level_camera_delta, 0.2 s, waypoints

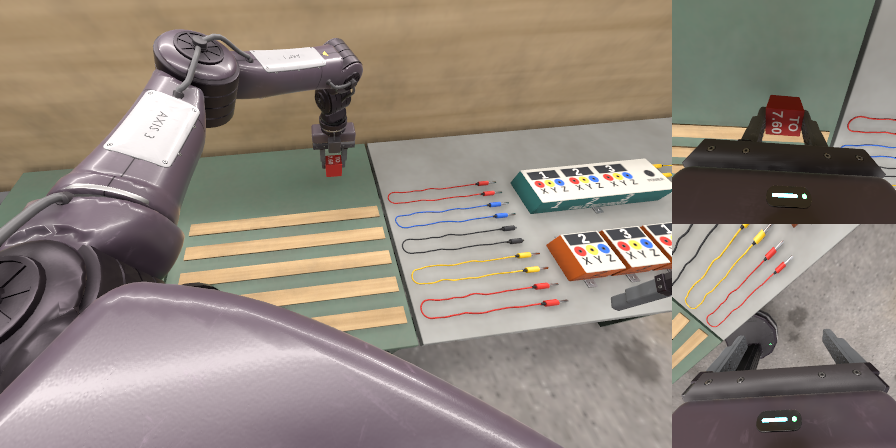R 484 394 87, 0 100 0, 90 0 -44, 110. L -9 544 565, -1 100 1, 100 0 9, 46. Base. Head 26 57. Camera 650, 0 84 54, 100 0 0

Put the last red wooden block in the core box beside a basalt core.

R500500500500500500500 L469492477500489500484
